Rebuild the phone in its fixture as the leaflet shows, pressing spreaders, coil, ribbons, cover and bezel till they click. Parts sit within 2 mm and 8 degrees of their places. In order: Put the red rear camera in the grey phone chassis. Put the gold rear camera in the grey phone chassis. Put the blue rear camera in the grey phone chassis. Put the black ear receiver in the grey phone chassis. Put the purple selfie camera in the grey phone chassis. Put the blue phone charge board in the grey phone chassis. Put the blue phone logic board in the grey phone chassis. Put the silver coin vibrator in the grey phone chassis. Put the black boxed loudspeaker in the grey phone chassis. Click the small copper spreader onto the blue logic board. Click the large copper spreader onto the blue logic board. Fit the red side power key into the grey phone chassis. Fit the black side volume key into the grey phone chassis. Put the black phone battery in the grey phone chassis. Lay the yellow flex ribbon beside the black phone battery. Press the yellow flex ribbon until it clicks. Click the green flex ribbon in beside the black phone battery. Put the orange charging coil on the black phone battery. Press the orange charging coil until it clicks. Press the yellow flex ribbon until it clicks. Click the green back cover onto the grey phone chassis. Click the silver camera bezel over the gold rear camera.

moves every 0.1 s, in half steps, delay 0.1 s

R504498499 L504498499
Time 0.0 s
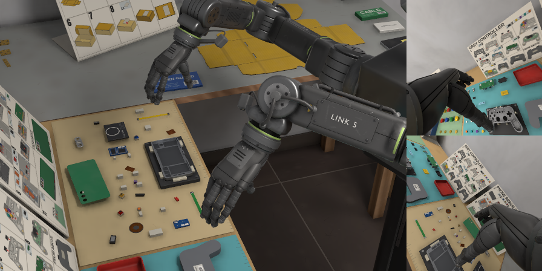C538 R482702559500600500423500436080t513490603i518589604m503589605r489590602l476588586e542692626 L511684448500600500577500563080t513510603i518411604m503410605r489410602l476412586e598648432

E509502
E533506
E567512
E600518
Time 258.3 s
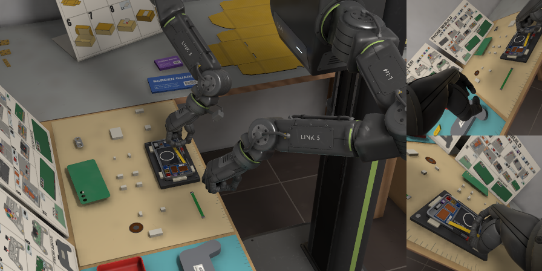C538 R484758580502600499403501476000t514534590i517541591m506538553r492536547l482535543e475671640 L509737512500600500600500492001t514471591i515451592m506464562r492466555l482467549e593665476

R503498497494452492500t501506497i500495497
R503498499494452492500e495496551
R504496499494452492500e497512564
R504498499494452492500i501495497e500526573
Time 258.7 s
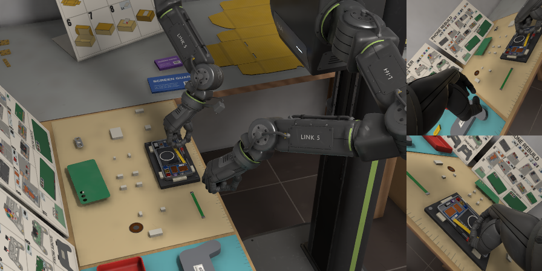C538 R485758579507600497413505451000t514534590i516542591m506538553r492536547l482535543e474670647 L509737512500600500600500492001t514471591i515451592m506464562r492466555l482467549e593665476

R503498499494452492500e502524566
R503498499492450491500
R501498498492450491500
R501496496492452491500t501505497e500484521
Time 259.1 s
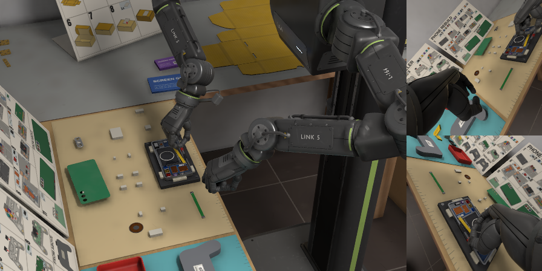C538 R485758579513599497431507428000t514534590i516542591m506538553r492536547l482535543e474671656 L509737512500600500600500492001t514471591i515451592m506464562r492466555l482467549e593665476

R501498496494452492500e500486515
R503498497495452490500
R503498497494452492500
R503498497492452491500
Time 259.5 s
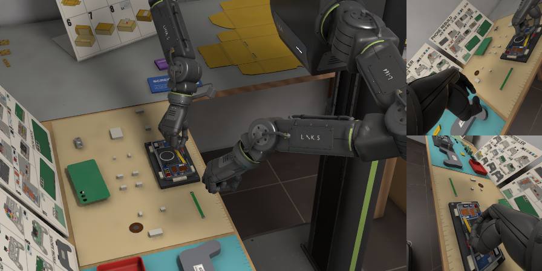C538 R486758578518598499454507412000t514534590i516542591m506538553r492536547l482535543e473668657 L509737512500600500600500492001t514471591i515451592m506464562r492466555l482467549e593665476

R505498497494452492500
R505498497495452490500
R503498499496460492500
R501498498495470494500
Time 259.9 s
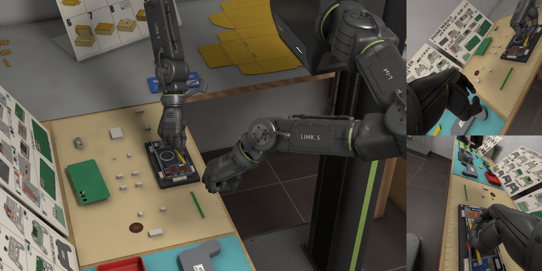C538 R487758577523597501479506402000t514534590i516542591m506538553r492536547l482535543e473659649 L509737512500600500600500492001t514471591i515451592m506464562r492466555l482467549e593665476

R500498500497478497500
R501496498497482497500e504484468
R502496501497480497500e502494480
R504498499497472495500e501506484
